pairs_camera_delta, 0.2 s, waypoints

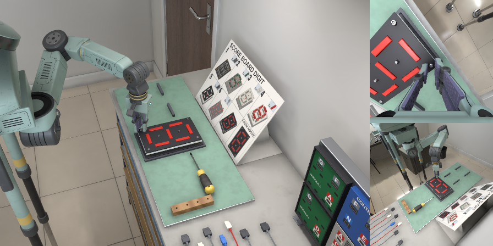R -166 12 1546, 0 74 68, -95 -22 24, 15. Base. Camera 1115, 0 -74 -67

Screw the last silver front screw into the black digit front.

position x=-4 y=+0 z=+0 rotation rx=-0.3 ry=-22.3 rz=-20.8 | base forward=+0 left=+0 turn_left=+0.0
